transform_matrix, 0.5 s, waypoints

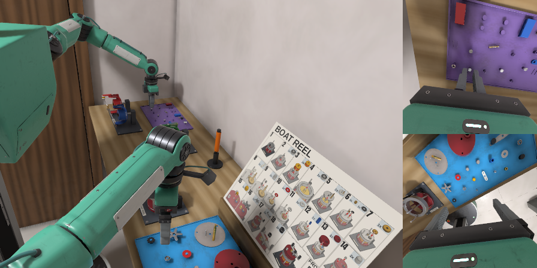R 517 -256 999, 0 0 -100, 0 -100 0, 110. L 397 718 841, 0 0 -100, 36 -93 0, 15. Base. Camera 530 -764 1536, 9 86 -50, 100 -6 8
right matrix: 1.000 0.000 -0.002 0.517 0.000 -1.000 0.000 -0.256 -0.002 0.000 -1.000 0.999; gripper: 0.110
left matrix: 0.932 0.362 0.000 0.397 0.362 -0.932 0.002 0.718 0.001 -0.002 -1.000 0.841; gripper: 0.015
base: 0.000 0.000 0.000

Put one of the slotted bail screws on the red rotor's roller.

right matrix: 1.000 0.000 -0.003 0.517 0.000 -1.000 0.002 -0.256 -0.003 -0.002 -1.000 0.999
left matrix: 0.932 0.361 -0.001 0.398 0.361 -0.932 0.002 0.719 0.000 -0.002 -1.000 0.827
base: 0.000 0.000 -0.001
